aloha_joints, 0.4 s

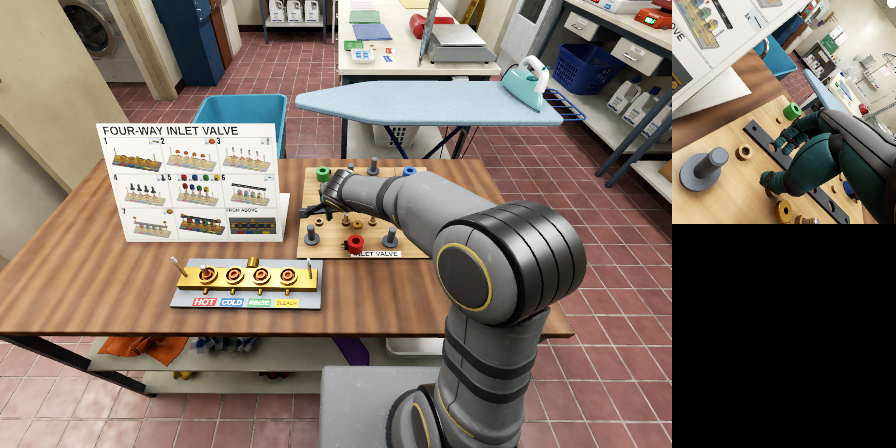R joints -6 14 19 111 -44 18 51, 516 185 955, 10 3 -99, 98 18 10, 32, tips 13 17 104, 20 61 105, 5 61 106. Torso joints 512. Base. Camera 17 160 1480, 65 0 -76, 1 -100 0
[-0.106, 0.243, 0.333, 1.945, -0.771, 0.308, 0.888, 0.39, 0.013, 0.017, 0.104, 0.020, 0.061, 0.105, 0.005, 0.061, 0.106, 0.512, 0.000, 0.000, 0.000]

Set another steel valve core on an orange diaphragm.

[-0.214, 0.343, 0.148, 1.907, -1.073, 0.355, 1.326, 0.40, 0.013, 0.017, 0.104, 0.020, 0.061, 0.105, 0.005, 0.061, 0.106, 0.512, 0.000, 0.000, 0.000]
